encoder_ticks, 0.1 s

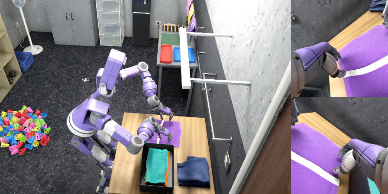R joints 98 31 -97 108 26 -76 91, 528 -39 833, 9 0 -100, 100 -1 9, 46, tips 15 16 125, 21 77 125, 4 77 125, -12 78 122. L joints 117 49 -121 113 27 -55 95, 533 172 833, 9 0 -100, -100 1 -9, 47, tips 15 -16 124, 21 -77 125, 4 -78 125, -12 -78 122. Torso joints 416. Base. Camera 473 -1353 2391, -6 75 -66, 100 10 2
3164,2397,940,3281,2339,1180,3084,46,15,16,125,21,77,125,4,77,125,-12,78,122,3377,2601,672,3338,2351,1423,3127,47,15,-16,124,21,-77,125,4,-78,125,-12,-78,122,416,0,0,2048

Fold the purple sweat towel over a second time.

3164,2395,941,3277,2339,1182,3082,43,15,19,125,21,75,125,4,74,125,-12,75,122,3376,2601,673,3334,2351,1425,3126,43,15,-19,124,21,-74,125,4,-76,125,-12,-75,122,416,0,0,2048
